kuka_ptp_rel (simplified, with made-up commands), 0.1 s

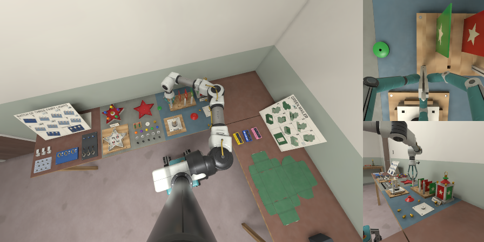R joints 87 25 -102 69 -89 75 -17, 617 -81 124, 1 0 -100, -50 -87 0, 12, tips 0 -13 199, 11 6 199, -9 5 199. Torso joints 426. Base. Camera 40 -22 1145, 34 -10 -93, -28 -96 0

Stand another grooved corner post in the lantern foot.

PTP_REL {A1 1.46, A2 1.12, A3 0.38, A4 4.34, A5 0.15, A6 1.18, A7 3.09}
GRIP(0.0)
